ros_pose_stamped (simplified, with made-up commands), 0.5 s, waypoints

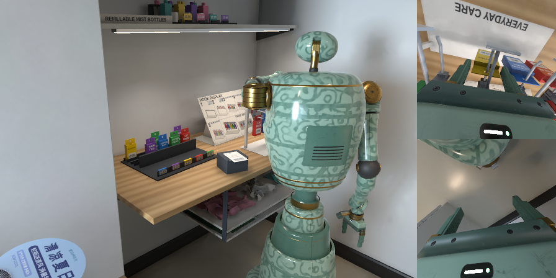R 87 -311 467, 0 0 -100, 98 18 0, 110. L 588 -9 998, 1 1 -100, -62 78 0, 66. Base. Camera -1273 557 1500, 94 -8 -33, -9 -100 1
right_pose: {position: {x: 0.0873, y: -0.3111, z: 0.4674}, orientation: {x: -0.640, y: -0.768, z: -0.001, w: 0.001}}
right_gripper: {position: 0.1100}
left_pose: {position: {x: 0.5883, y: -0.0087, z: 0.9978}, orientation: {x: -0.331, y: 0.944, z: 0.003, w: 0.005}}
left_gripper: {position: 0.0664}
base: {forward: 0.0000, left: 0.0000, turn_left: 0.000}

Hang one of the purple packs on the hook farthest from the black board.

left_pose: {position: {x: 0.5889, y: -0.0086, z: 1.0128}, orientation: {x: -0.331, y: 0.944, z: 0.003, w: 0.005}}
base: {forward: -0.0001, left: 0.0001, turn_left: 0.000}
